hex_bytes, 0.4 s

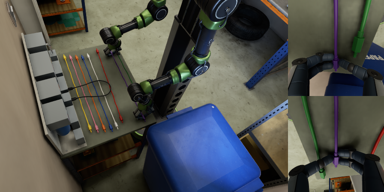R -85 1082 1010, -18 97 14, -86 -9 -50, 9, tips 0 -14 129, 12 13 131, -12 12 132. L 142 1082 529, 0 97 -23, 94 8 34, 9, tips 0 14 129, 12 -13 131, -12 -13 131. Base. Camera 1084, 12 84 53, 99 -14 0

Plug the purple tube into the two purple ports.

7DD81075A7967FB816FFF8008017E48007EE7F58007FE7E77E07EF75A875803806FFF80070072B8008DB76E8008DD76C800800800
